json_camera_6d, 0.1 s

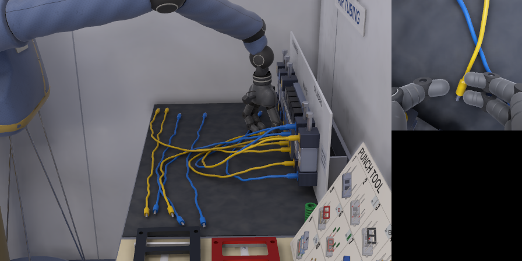R 224 8 1978, 7 91 42, -59 -30 75, 20, tips 0 -23 159, 15 20 160, -15 21 160. Base. Camera 821, -3 -92 -40
{"arm": {"position": [0.224, 0.008, 1.978], "rotation": [-0.803, 0.298, -0.516, -0.592, -0.300, 0.748], "gripper": 0.020, "thumb": [0.000, -0.023, 0.159], "index": [0.015, 0.020, 0.160], "middle": [-0.015, 0.021, 0.160]}, "base": [0.000, 0.000, 0.000]}

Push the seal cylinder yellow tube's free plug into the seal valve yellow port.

{"arm": {"position": [0.224, 0.000, 1.975], "rotation": [-0.813, 0.293, -0.503, -0.578, -0.305, 0.756], "gripper": 0.021, "thumb": [0.000, -0.023, 0.158], "index": [0.015, 0.020, 0.160], "middle": [-0.015, 0.021, 0.160]}, "base": [0.000, 0.000, 0.000]}
